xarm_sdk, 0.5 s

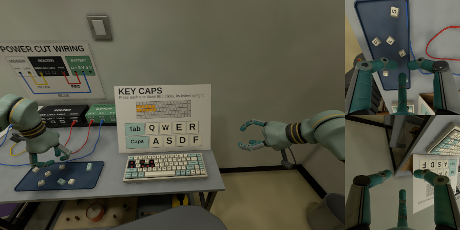R 395 -405 130, 65 27 -71, 26 80 54, 56, tips 0 -36 147, 31 18 147, -31 18 146. L 556 308 61, 2 0 -100, 98 20 2, 23, tips 0 19 133, 17 -10 133, -17 -10 133. Base. Camera 109 -25 532, 77 -22 -60, -28 -96 0
right.set_servo_cartesian([395.3, -405.2, 130.2, 142.7, 27.0, 143.1])
right.set_gripper_position(334)
right.move_thumb(0.0, -36.0, 146.6)
right.move_index(31.2, 18.1, 146.5)
right.move_middle(-31.0, 18.0, 146.3)
left.set_servo_cartesian([556.1, 307.5, 61.0, 178.7, 0.2, 101.4])
left.set_gripper_position(138)
left.move_thumb(0.0, 19.4, 132.6)
left.move_index(16.8, -9.9, 133.0)
left.move_middle(-16.9, -10.0, 132.7)
base.move(0.0, 0.0, 0.0)

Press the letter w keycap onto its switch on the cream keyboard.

right.set_servo_cartesian([394.9, -405.4, 130.0, 142.6, 27.0, 143.1])
right.set_gripper_position(333)
right.move_index(31.1, 18.0, 146.5)
right.move_middle(-31.0, 18.1, 146.2)
left.set_servo_cartesian([558.6, 318.2, 58.4, 180.0, -0.1, 99.7])
left.move_thumb(0.0, 19.3, 132.6)
left.move_index(16.9, -10.0, 132.9)
left.move_middle(-16.4, -10.1, 132.8)
base.move(0.1, 0.2, 0.0)
